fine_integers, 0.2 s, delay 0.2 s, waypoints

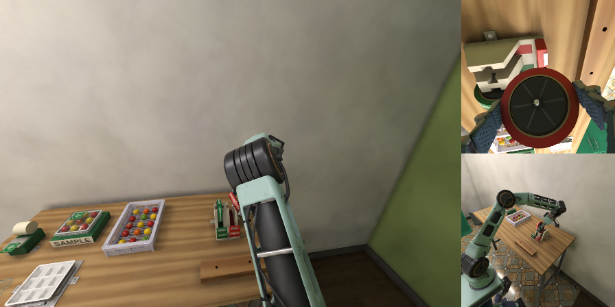R 568 76 1026, -13 48 -87, -96 -27 -1, 100. Base. Camera 12 131 1508, 91 -4 -41, -5 -100 0
56805,7637,102616,-22020,16614,5839,9985,0,0,0

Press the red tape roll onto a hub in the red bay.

61917,8270,101584,-19087,16138,8070,8768,5,8,0
